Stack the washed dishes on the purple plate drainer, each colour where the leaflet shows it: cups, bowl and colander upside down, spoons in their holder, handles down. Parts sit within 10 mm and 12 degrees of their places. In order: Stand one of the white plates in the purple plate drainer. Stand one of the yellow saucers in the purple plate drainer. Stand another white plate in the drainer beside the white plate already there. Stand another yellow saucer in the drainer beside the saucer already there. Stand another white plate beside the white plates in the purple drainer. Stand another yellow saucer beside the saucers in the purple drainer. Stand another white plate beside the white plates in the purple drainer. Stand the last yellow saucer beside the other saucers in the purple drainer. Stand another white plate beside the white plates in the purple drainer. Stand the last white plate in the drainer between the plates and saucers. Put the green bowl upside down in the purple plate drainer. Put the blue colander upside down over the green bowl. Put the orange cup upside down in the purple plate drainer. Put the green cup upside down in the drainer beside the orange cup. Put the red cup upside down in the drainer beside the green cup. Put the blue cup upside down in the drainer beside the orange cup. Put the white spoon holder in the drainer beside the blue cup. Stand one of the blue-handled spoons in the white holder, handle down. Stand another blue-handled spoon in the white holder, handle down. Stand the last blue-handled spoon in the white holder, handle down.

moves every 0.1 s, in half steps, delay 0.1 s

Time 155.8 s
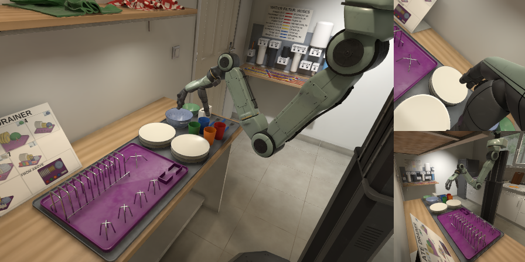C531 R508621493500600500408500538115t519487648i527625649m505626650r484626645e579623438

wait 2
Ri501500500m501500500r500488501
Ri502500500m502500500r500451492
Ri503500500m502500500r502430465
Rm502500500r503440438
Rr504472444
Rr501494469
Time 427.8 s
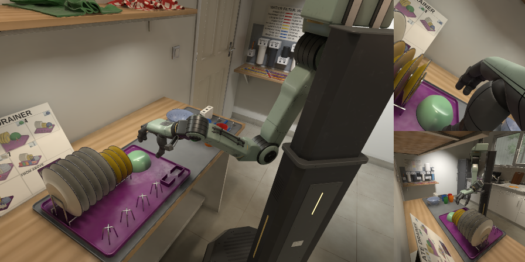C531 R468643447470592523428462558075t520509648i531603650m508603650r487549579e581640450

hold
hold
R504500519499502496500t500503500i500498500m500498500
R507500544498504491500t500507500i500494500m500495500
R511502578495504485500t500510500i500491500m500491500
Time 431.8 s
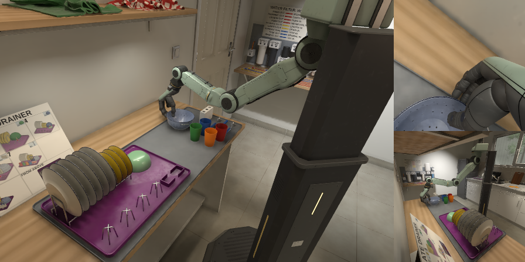C531 R477668565526595483420531551026t519534649i531579650m508579650r487548580e553614508

hold
hold
Rt500505499i500497500m500497500
Rt500507499i500495500m500495500
Ri500495500
Rt500504500i500495500m500495500
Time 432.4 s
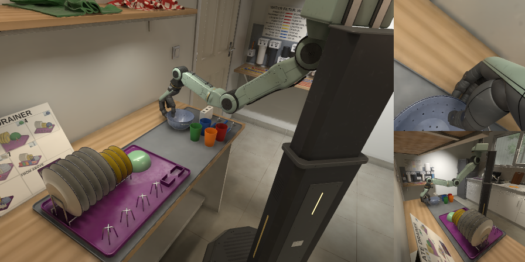C531 R477668565526595484420531551020t520537649i531577650m508576650r487548580e553615508

Rt500503500i500495500m500495500
Rt500503500i500495500m500495500
Rt500503500i500495500m500495500
Rt500503500i500495500m500495500
Rt500503500i500494500m500495500
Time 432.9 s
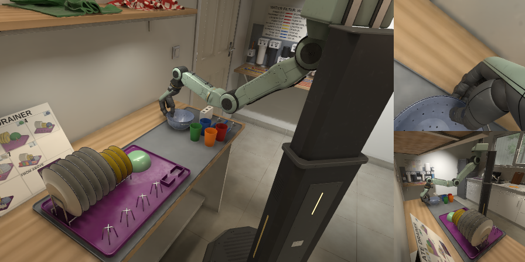C531 R477668565526595484420531551007t520543648i531569650m508569650r487548580e553615508

Rt500504500i500494500m500495500
Rt500502499i500499499m500499499
Rt501511496i499496497m499496497r500500497
Rt502521492i497491495m499492495r500500496
Rt503526489i497487495m499489494
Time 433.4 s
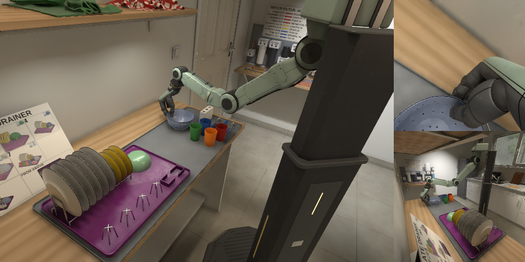C531 R477668565526595484420531551000t520546648i531564650m508563649r487549579e553615508

R500492500i497487495r500500496
R500482500502500502500
R500468500503500505500i497487494m499489494r500500497
R500450500505500507500r500501497
R496440489511504506500t503525489r500501497
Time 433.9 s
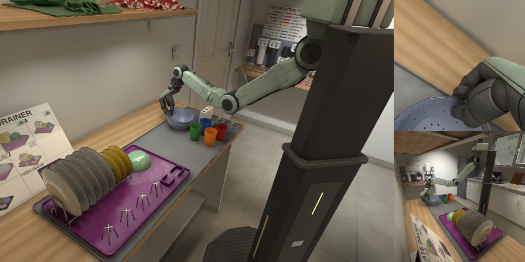C531 R477665565524596485419528552000t520548648i530564649m508563648r487549574e554616507

R489440473518512504500
R481448453525522499500i498488495r500501497
R472458437533532499500
R468466426538536502500
R466470424541534508500r500501498
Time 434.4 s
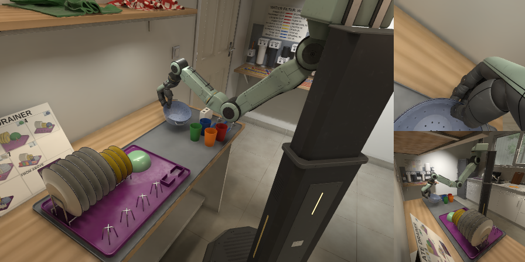C531 R472650557519598502428513569000t520547648i531563649m508563648r487550569e554621496

R468474424544532513500
R471476423547526520500
R469476420550520526500
R470478418551514529500
R472478419549504530500
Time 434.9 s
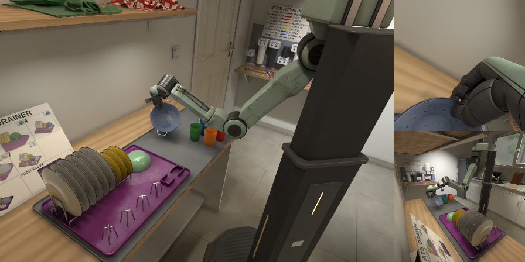C531 R463642538508592539452469582000t520547648i531563649m508562648r487551567e556629473

R470478418548498534500
R470480418548490536500
R468482418546482536500
R466482418544476535500
R464482415540470535500
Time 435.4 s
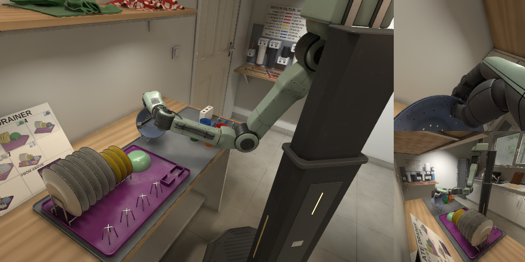C531 R453635517478562575469423555000t520548648i531563649m508562648r487551567e565634460

R462486417536464534500
R458488416530460533500
R457492422525458528500
R465496442519464518500
R477500465510476510500
